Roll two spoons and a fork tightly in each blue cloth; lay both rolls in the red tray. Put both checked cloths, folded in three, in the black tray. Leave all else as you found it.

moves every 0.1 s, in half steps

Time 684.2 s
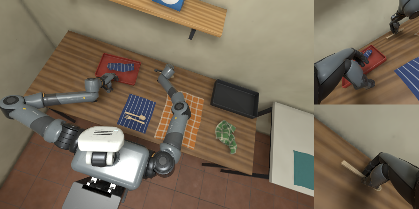C569 R552778419500600501533500594006t517533624i524556625m506555625r487542558e557697312 L454750374519598503470509405055t517489624i527417625m506417625r487459567e359687307

R495476492
R495476489
R492476486
R489480483
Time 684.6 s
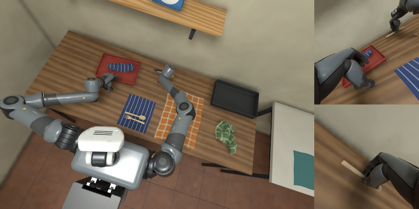C569 R551773416500600501533499594006t517533624i524556625m506555625r487542558e562692310 L454750374519598503470509405055t517489624i527417625m506417625r487459567e359687307

R489480483
R491480482
R491482482
R491484485
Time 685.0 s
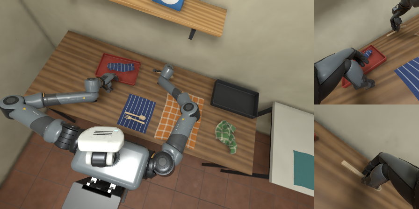C569 R549770412500600501533499594006t517533624i524556625m506555625r487542558e567688308 L454750374519598503470509405055t517489624i527417625m506417625r487459567e359687307

R493486488e508480497
R495490492
R499494494
R500498496
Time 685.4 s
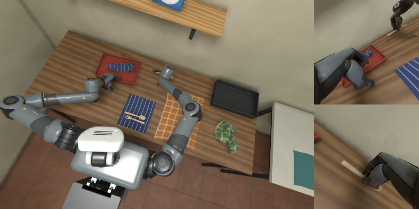C569 R548768411500600500533500594006t517533624i524556625m506555625r487542558e568685307 L454750374519598503470509405055t517489624i527417625m506417625r487459567e359687307

R499498498
hold
hold
B499500500
B491500500
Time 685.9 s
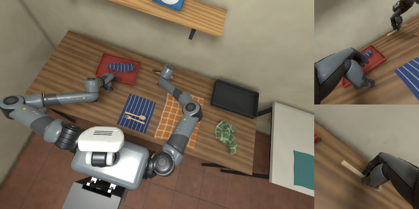C569 R548768410500600500533500594006t517533624i524556625m506555625r487542558e568684307 L454750374519598503470509405055t517489624i527417625m506417625r487459567e359687307

B477500500
B461500500
B451500501
R496488486502500499500 B448500501
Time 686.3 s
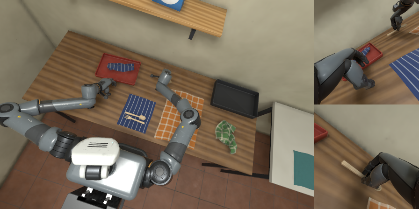C569 R545769401500600500533501594006t517533624i524556625m506555625r487542558e564684293 L451751365519598502470508405055t517489624i527417625m506417625r487459567e354687293

B451500501
B461500500
B476500500
hold
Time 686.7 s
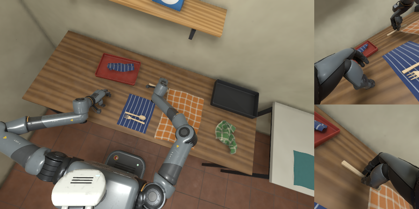C569 R538767379500600501533499594006t517533624i524556625m506555625r487542558e559684277 L444750343519598504470510405055t517489624i527417625m506417625r487459567e349687277

hold
hold
hold
hold
